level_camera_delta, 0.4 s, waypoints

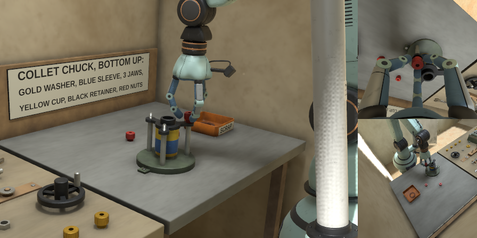R 45 309 1074, 0 100 0, -63 0 -78, 30, tips 0 -23 147, 20 12 147, -20 12 147. Base. Camera 434, 2 29 96, 100 -6 0

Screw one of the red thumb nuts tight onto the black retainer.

R500500500500447500499t500500500i500499500m500501500 B499500500
